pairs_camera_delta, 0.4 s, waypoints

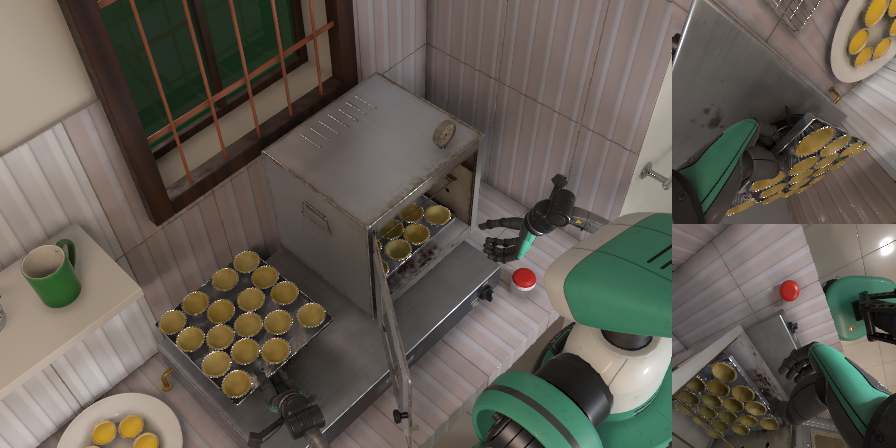R 355 25 1767, -85 0 53, 39 68 63, 37, tips 15 21 124, 21 73 125, 4 73 125, -12 73 122, -28 75 109. L -170 323 1664, -51 -69 51, -3 -58 -81, 0, tips 17 -59 118, 21 -70 125, 4 -70 125, -12 -70 121, -27 -69 109. Camera 2464, -8 -64 -76

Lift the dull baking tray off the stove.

R: position x=+1 y=+0 z=-1 grip=-1 thumb thumb_x=-1 thumb_y=-1 thumb_z=+0 index index_x=+0 index_y=+0 index_z=+0 middle middle_x=+0 middle_y=+1 middle_z=+0 ring ring_x=+0 ring_y=+1 ring_z=-1 little little_x=-1 little_y=-1 little_z=+0 | L: position x=+0 y=-2 z=-3 rotation rx=+1.2 ry=-0.4 rz=+0.3 thumb thumb_x=+3 thumb_y=-22 thumb_z=-15 index index_x=-1 index_y=+22 index_z=-7 middle middle_x=+0 middle_y=+10 middle_z=-4 ring ring_x=+0 ring_y=+6 ring_z=-2 little little_x=+0 little_y=+0 little_z=+0
